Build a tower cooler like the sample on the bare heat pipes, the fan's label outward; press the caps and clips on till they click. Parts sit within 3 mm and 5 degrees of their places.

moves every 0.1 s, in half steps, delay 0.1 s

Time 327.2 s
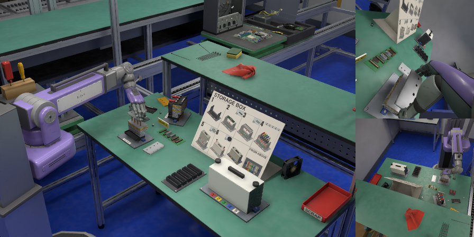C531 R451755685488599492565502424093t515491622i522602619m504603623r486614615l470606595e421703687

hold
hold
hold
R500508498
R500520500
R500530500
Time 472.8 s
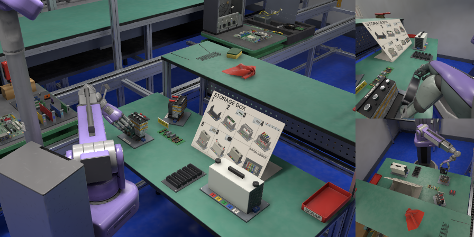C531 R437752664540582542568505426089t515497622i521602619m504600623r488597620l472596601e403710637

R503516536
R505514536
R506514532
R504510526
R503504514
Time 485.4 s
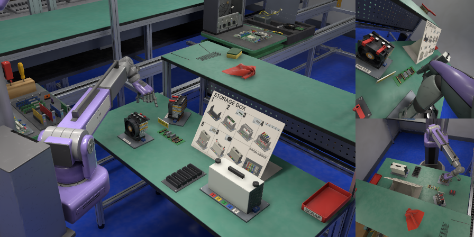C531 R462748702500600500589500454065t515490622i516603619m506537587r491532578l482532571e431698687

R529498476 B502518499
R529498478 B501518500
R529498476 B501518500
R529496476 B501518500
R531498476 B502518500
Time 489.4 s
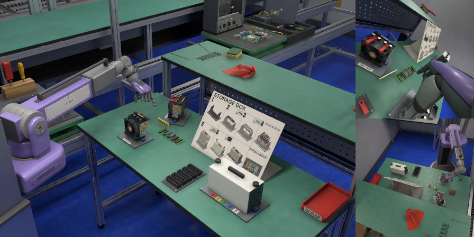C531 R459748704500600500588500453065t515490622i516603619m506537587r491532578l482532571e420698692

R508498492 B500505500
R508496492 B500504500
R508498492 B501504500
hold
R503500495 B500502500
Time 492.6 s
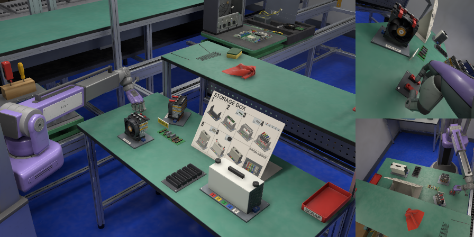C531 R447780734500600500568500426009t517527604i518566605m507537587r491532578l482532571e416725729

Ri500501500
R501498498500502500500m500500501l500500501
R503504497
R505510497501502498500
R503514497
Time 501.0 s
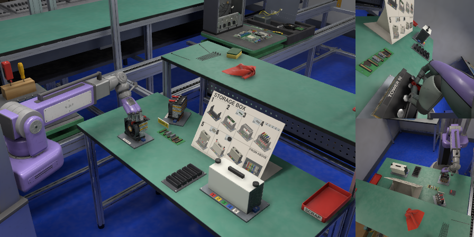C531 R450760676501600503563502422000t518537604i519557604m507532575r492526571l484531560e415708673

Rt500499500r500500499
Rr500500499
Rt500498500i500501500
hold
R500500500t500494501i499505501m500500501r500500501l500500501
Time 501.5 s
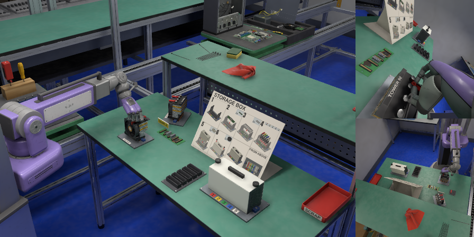C531 R450760676501600503563502422000t518535604i519559604m507532575r492526571l484531560e415708673

Rt499491500i499507501m500502506r500502504l499500505
Rt499491500m500503508r500503504l499501507
Rt500494500i499505501m500501503r500504504l499501507
R501500498t501500500m500501503r500501501l499500503
Rt501503500i499503501m500501503r500501501l499500503
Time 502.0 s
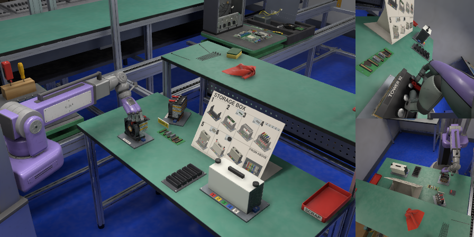C531 R450760676501600503563502422010t517525604i518565605m507534582r492530576l483531567e415708673

Rr500501501
Rt500503500m499501503l500501502
Rm499501502l500501502
Ri499502501m500501502
Rm500501501
R500496498t501502500i500500501m500501501
R500474500t500502499i500498500m500500499
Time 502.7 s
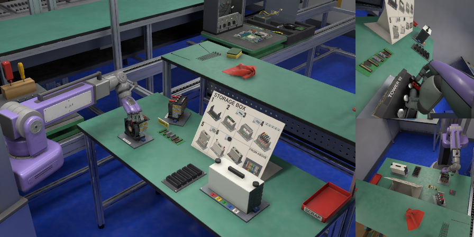C531 R450760676501600503563502422007t517529604i518567605m506536586r492531578l482532570e415708673

R501450504t501505498i501495498m500499496r500499496l501500497
R503436526t500499500i500499500m500501500r499500500l500501501
R503442553m500501502
R506478581498498500500t500498501r500501502
R506520597498496500500i500501500
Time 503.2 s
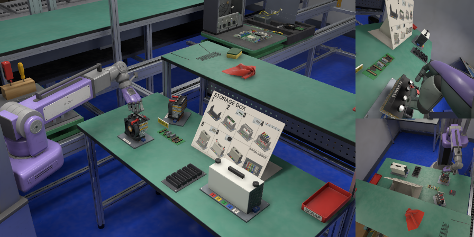C531 R450749685501600503563502422006t518530604i518565605m506536586r491531578l482533570e416698682

R508546605498496500500
R506552606500496500500
R505552602500496500500
R505554602500494500500
R506556596
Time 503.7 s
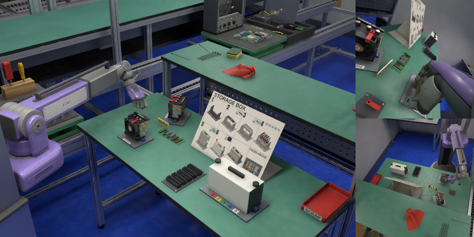C531 R453762712501600501566500425006t518530604i518566605m506536587r492532579l482533570e419710708

R505560585500496500500
R503562561
R502564541500498502500
R501550518
R501534506
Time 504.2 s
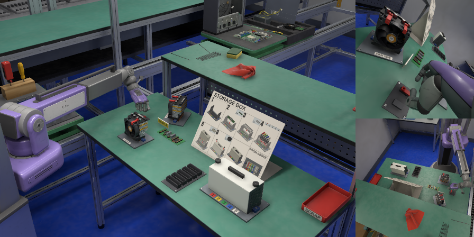C531 R454777727500600500567500426006t518530604i518566605m506536587r492532579l482533570e421723723

R500516498
hold
hold
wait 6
R501504498500500498500
R503510497
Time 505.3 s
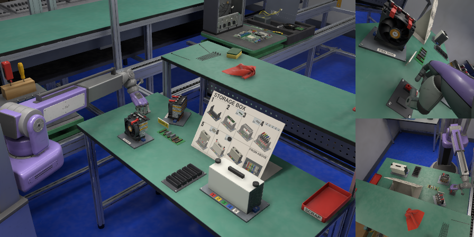C531 R454780727500600500567500426006t518530604i518566605m506536587r492532579l482533570e421726723

R501514498
R501516498
R500516498
R501516498
R500516498
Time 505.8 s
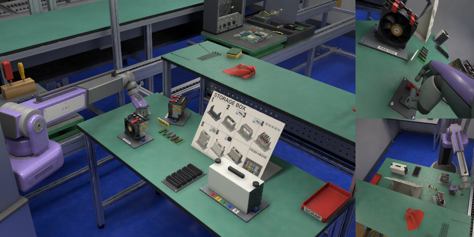C531 R454784727501600500567499426006t518530604i518566605m506536587r492532579l482533570e421730723

R500514498
R500508498
hold
hold
hold
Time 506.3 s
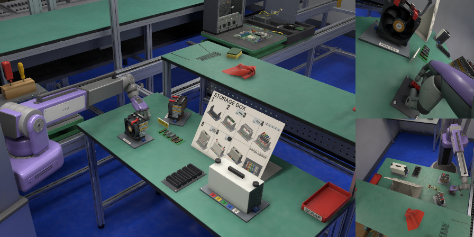C531 R454787727501600500567499426006t518530604i518566605m506536587r492532579l482533570e421732723

Rt500504500i500497500
Rt500505500i501495499
hold
Ri501495499
Rt500501500i500495499
Rt500501500i500496499
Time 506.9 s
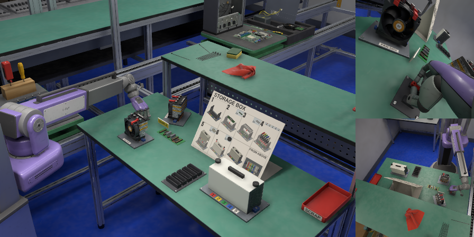C531 R454787727501600500567499426000t518535604i519560604m506536587r492532579l482533570e421732723

Rt500503500i501496499
Rt500500499i500499499r500500499l501500500
Rt500503497i500497498m500499496r500499496l501499497
Ri501496498m500498496
Rt501505498i501495498m500498496r500499496l502499496
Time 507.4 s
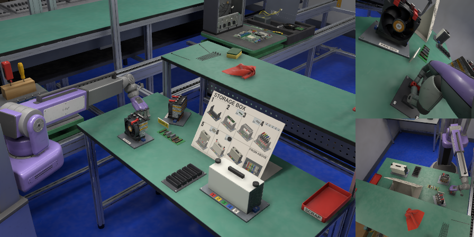C531 R454787727501600500567499426000t518536603i519557603m506536585r492531577l482532569e421732723

Rm500498496r500499496l502500496
Rm500498496r500499496l502500496
Rm500499496r500499496l501499496
Ri501495497m500499496r500499496l500499496
Rm500499496r499498500
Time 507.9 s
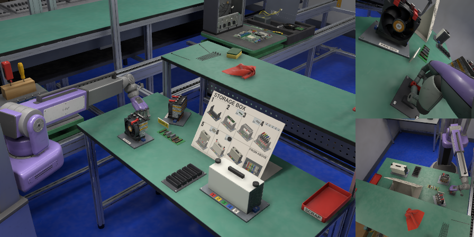C531 R454787727501600500567499426000t518537604i519557604m507533578r492529571l484531561e421732723

Rr499498500
Rr500498499
Rr500499500
hold
Rr500499501
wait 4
R500490498
R500480498
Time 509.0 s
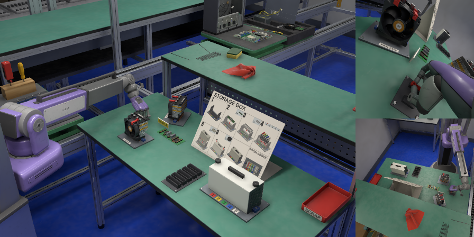C531 R454786727501600500567499426000t518537604i519557604m507532575r491526572l484531560e421731723

R501474498
R501474498
R500482498
R500490498
hold
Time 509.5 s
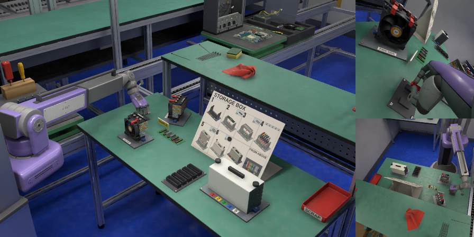C531 R454782727501600500567499426000t518537604i519557604m507532575r491526572l484531560e421727723

hold
hold
R500472498
R499446496
R496420484
R492412469
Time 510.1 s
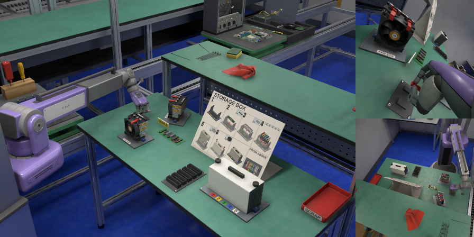C531 R454775727501600500567500426000t518537604i519557604m507532575r491526572l484531560e421719722

R486414446
R481424426500502502500
R475438409500504502500
R473446402500504502500
R472450398500504502500
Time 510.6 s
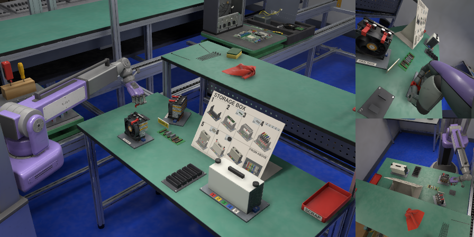C531 R449756711500600501566501425000t518537604i519557604m507532575r491526572l484531560e415703704

R472454398500504502500
R473470404500504502500
R476492413
R484520438498502500500
R491540463498502500500
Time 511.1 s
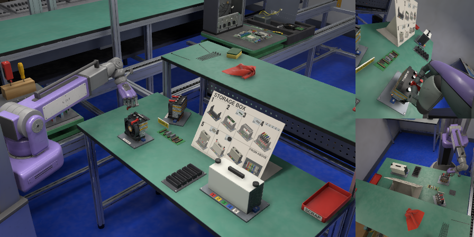C531 R442749689499600502564502423000t518537604i519557604m507532575r491526572l484531560e410698685

R496542484
R499532494
R500516498
hold
R501500498
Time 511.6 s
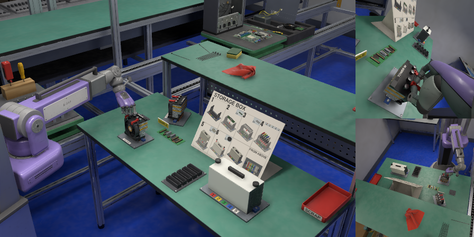C531 R441757684498600501564502423000t518537604i519557604m507532575r491526572l484531560e408705681

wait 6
R500498498
hold
hold
R502504500
R502508501502500500500
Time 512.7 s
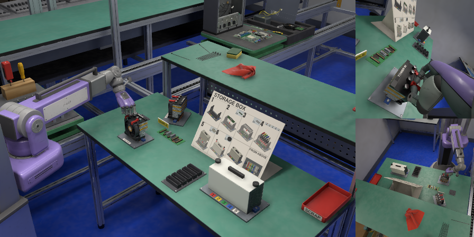C531 R441758684498600501564502423000t518537604i519557604m507532575r491526572l484531560e409705681

R502510501
R502510500
R501508498
R500508498
R500504498
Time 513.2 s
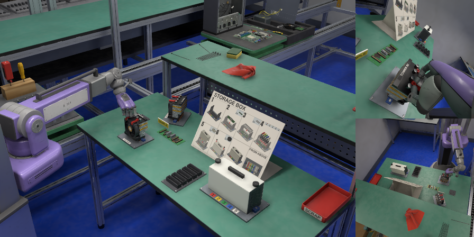C531 R441760685499600502564502423000t518537604i519557604m507532575r491526572l484531560e409708681

hold
hold
hold
Rt500502499i500497499r500500501
Rt500501500i500499500r500500501
Rt500499500i500501500r500500499
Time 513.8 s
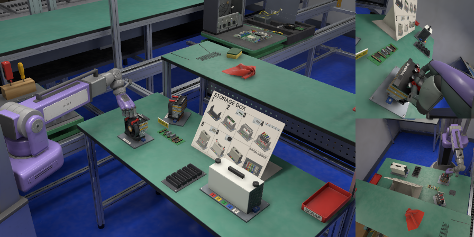C531 R441761685499600502564502423000t518537604i519557604m507532575r491526572l484531560e409708681

Rr500500499
Rt500499500i500501500
Rt500498500i500501500
Rt500495501i500504501
Rt500491500i499509501m500501503r500502503l499500505
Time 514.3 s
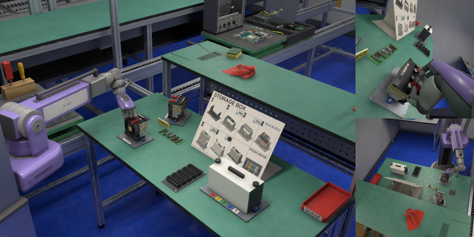C531 R441760685499600502564502423000t518534604i519559604m507532575r491526571l484531560e409708681

Rt499494500i498510501m500503508r500503504l499501507
Ri498508501m500503509r500503504l499501507
Rt499501500i498505501m500503507r500503503l500501506
Rt500501500r500501501l500501502
Rm500501502r500501501l500501502
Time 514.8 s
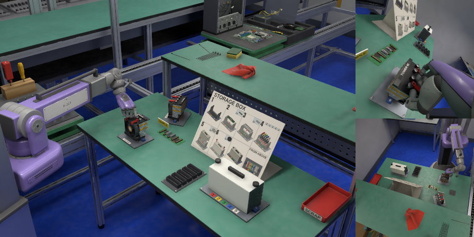C531 R441760685499600502564502423009t517528604i518568605m507535584r491530577l482531568e409708681

Rl500501502
Ri499501501
Rr500501500
Ri499500501
hold
Ri499499501l500500501
R500490498
R500476498
R500462498i500499500
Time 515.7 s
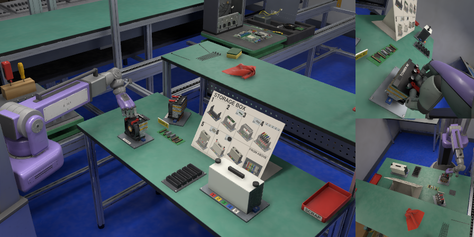C531 R441759685499600502564502423009t517528604i517568606m507536586r491532579l482532570e409707681

R501458498
R502462500i500499499
R501470498
R500482498
R500492498
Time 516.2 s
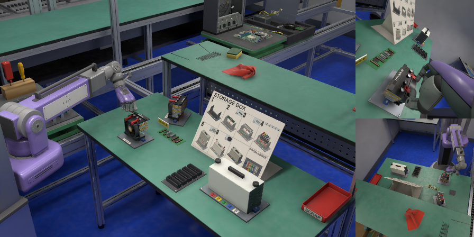C531 R441750685499600502564502423008t517529604i518567605m507536586r491532579l482532570e409700681

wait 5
R500500498
hold
hold
hold
Rt503502500i500502501m499501501
Rt522512503i498515507m499505512r500501505l500500501
Rt541529497i499543506m497543536r497520528l498504511
Rt543545485i505560493m496582530r492564538l488532531
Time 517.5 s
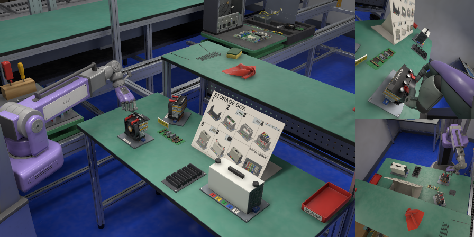C531 R441750685499600502564502423008t532535607i516577610m506540595r491533583l482532571e409699681

Rt524553472i509552482m499601495r493593516l480570522
Rt497549470i508527485r495580490l480575500
Rt492530480i505510491m502532478l488554481
Rt491513491i503504497m501504496l497516490
Rt498498503i503497504m500483513r500502499l499503497
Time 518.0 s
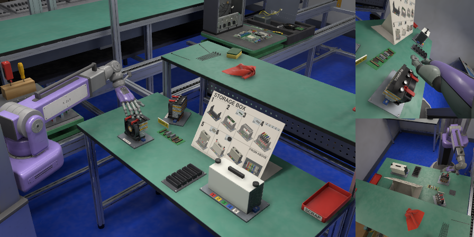C531 R441750685499600502564502423025t561602574i525637596m504647600r483633601l459615587e409699681

Rt494489514i503489510m500431522r502465518l501486509
Rt486482518i502478517m501397492r506415507l510449514
Rt476482514i502483513m501410463r508403472l519423491
Rt481488507i501489507m501453457r506433452l518434468
Rt490496501i500491504r503475464l515467465
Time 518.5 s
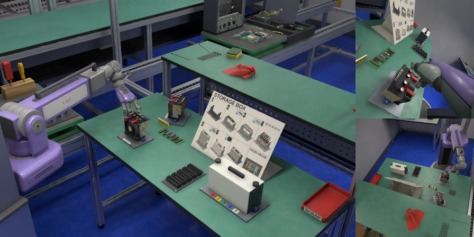C531 R441750685499600502564502423000t544585592i529619611m505543603r488552608l467562601e409699681

Rt497497501i499495502m500496491
Rt499498500i499497502m500498493r500499497
R499496496503500503500t499497501i500499501r500499497l501500498
R496490491508498508500m500500496l501500498
R492484485514496513500r500499497
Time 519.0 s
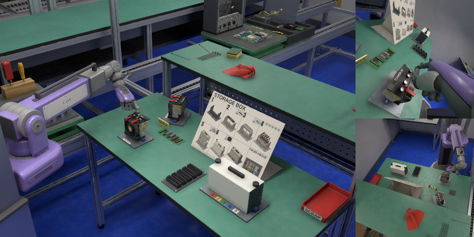C531 R441750685497600503564504423000t533579594i529611616m505529575r492527572l481529566e409698679

R487482483517496518500r500500497
R487480483518496520500r500500498
R487480483518496520500
R492482484515496517500
R493488487512498514500
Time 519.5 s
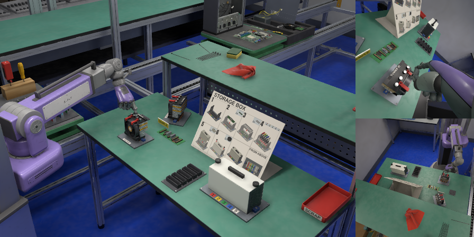C531 R437746682484597516564523427000t533578595i529610616m505529574r492526569l481528564e411692671

R496492491
R497496497503500503500
R500498498
hold
hold
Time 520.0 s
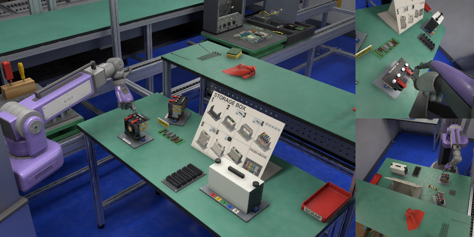C531 R436744680477595521563531429000t533578595i529610616m505529574r492526569l481528564e413690667

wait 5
R502506510
R505514521
R505518530
R505518528
R504520517
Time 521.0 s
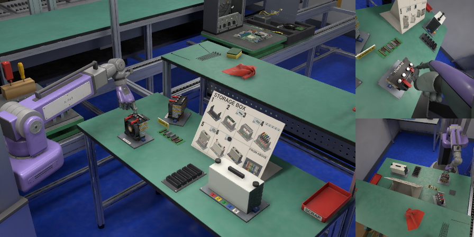C531 R437747685477595521563531429000t533578595i529610616m505529574r492526569l481528564e414692670

R501520506
R500516498
R498510499
R498510500
R498512500
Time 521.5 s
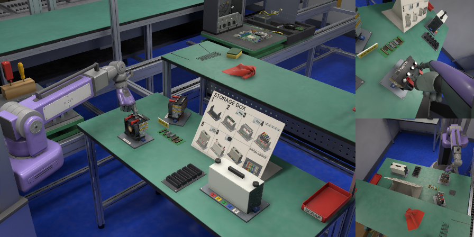C531 R437751686477595521563531429000t533578595i529611615m505529574r492526569l481528564e414695672

R496516501
R496520501
R497522503
R497526503i499498501
R497526503
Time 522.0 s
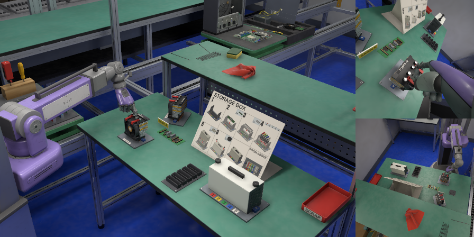C531 R436752687481597518565526428000t533578595i530614614m505529574r492526569l481528564e412697674

R498528500i498494502
Ri498493503
R502526501i498493503
Ri498494503
hold
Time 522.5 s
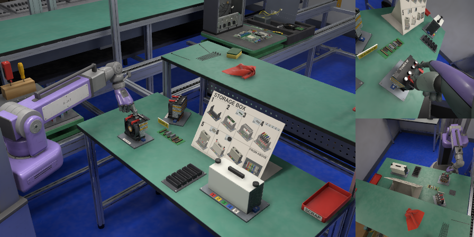C531 R436753687483597517565524428000t533578595i529615613m505529574r492526569l481528564e411698675

R502524501i499493503
Ri499492504
hold
Ri500491504
Ri500489505
Ri500488505
Ri500487505
